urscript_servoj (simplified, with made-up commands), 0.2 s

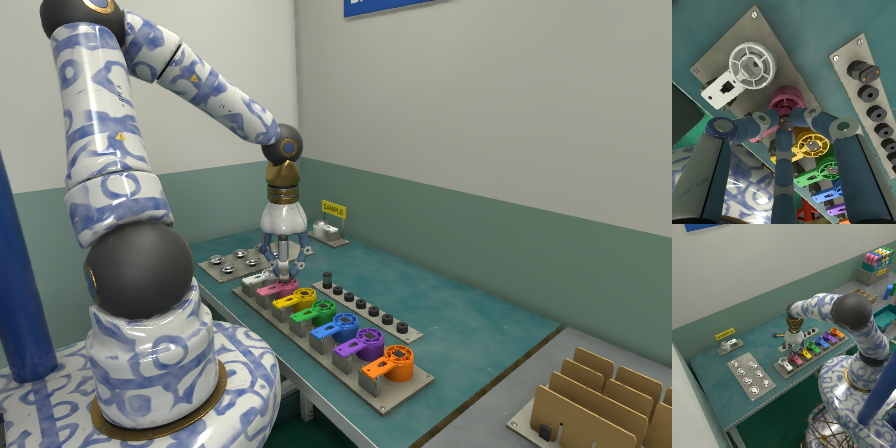R joints -93 34 -78 130 45 53 52, 353 162 64, -1 3 -100, 40 -91 -3, 13, tips 0 -14 146, 13 8 146, -12 7 146. Torso joints 457. Base. Camera -41 -468 416, 61 73 -32, 77 -64 -1
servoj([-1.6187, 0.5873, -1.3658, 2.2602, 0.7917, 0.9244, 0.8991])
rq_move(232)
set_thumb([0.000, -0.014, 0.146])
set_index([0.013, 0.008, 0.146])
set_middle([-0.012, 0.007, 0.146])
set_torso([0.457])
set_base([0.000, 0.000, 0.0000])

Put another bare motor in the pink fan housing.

servoj([-1.6012, 0.5949, -1.3403, 2.2662, 0.8100, 0.9080, 0.8886])
rq_move(255)
set_thumb([0.000, -0.007, 0.143])
set_index([0.004, 0.002, 0.142])
set_middle([-0.003, 0.002, 0.142])
set_base([0.000, 0.000, -0.0002])
